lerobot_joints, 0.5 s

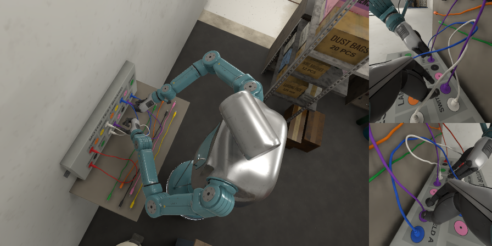R joints 65 42 -97 91 -4 -19 15, 568 -147 89, 77 -11 -63, 15 99 0, 7, tips 15 31 124, 16 63 125, 6 44 73. L joints 38 18 -56 92 15 -41 -36, 558 11 125, 78 10 -62, -14 99 -2, 7, tips 15 -31 124, 16 -62 125, 6 -44 73. Torso joints 419. Base. Camera 224 421 1346, 3 -42 -91, -92 -37 14
{"right_j1.pos": 64.7, "right_j2.pos": 41.9, "right_j3.pos": -97.4, "right_j4.pos": 91.3, "right_j5.pos": -3.6, "right_j6.pos": -18.9, "right_j7.pos": 15.4, "right_grip.pos": 7, "right_thumb_x.pos": 15.5, "right_thumb_y.pos": 31.0, "right_thumb_z.pos": 124.4, "right_index_x.pos": 15.5, "right_index_y.pos": 62.7, "right_index_z.pos": 125.1, "right_middle_x.pos": 6.4, "right_middle_y.pos": 43.8, "right_middle_z.pos": 72.8, "left_j1.pos": 38.5, "left_j2.pos": 18.3, "left_j3.pos": -56.2, "left_j4.pos": 92.3, "left_j5.pos": 15.0, "left_j6.pos": -40.6, "left_j7.pos": -36.5, "left_grip.pos": 7, "left_thumb_x.pos": 15.1, "left_thumb_y.pos": -31.1, "left_thumb_z.pos": 124.1, "left_index_x.pos": 15.6, "left_index_y.pos": -62.0, "left_index_z.pos": 125.4, "left_middle_x.pos": 5.9, "left_middle_y.pos": -44.1, "left_middle_z.pos": 73.0, "t1.pos": 419.2, "forward.pos": 0.0, "left.pos": 0.0, "turn_left.pos": 0.0}

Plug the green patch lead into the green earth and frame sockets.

{"right_j1.pos": 61.2, "right_j2.pos": 42.6, "right_j3.pos": -93.0, "right_j4.pos": 108.0, "right_j5.pos": -4.1, "right_j6.pos": -50.9, "right_j7.pos": 23.4, "right_grip.pos": 12, "right_thumb_x.pos": 15.3, "right_thumb_y.pos": 28.3, "right_thumb_z.pos": 124.5, "right_index_x.pos": 15.3, "right_index_y.pos": 65.4, "right_index_z.pos": 125.3, "right_middle_x.pos": 6.4, "right_middle_y.pos": 43.8, "right_middle_z.pos": 74.3, "left_j1.pos": 34.2, "left_j2.pos": 18.3, "left_j3.pos": -46.3, "left_j4.pos": 116.9, "left_j5.pos": 0.9, "left_j6.pos": -73.7, "left_j7.pos": -22.6, "left_grip.pos": 11, "left_thumb_x.pos": 15.0, "left_thumb_y.pos": -28.5, "left_thumb_z.pos": 124.2, "left_index_x.pos": 14.8, "left_index_y.pos": -65.2, "left_index_z.pos": 125.5, "left_middle_x.pos": 6.0, "left_middle_y.pos": -44.1, "left_middle_z.pos": 74.2, "t1.pos": 418.6, "forward.pos": -0.5, "left.pos": 0.0, "turn_left.pos": 0.0}
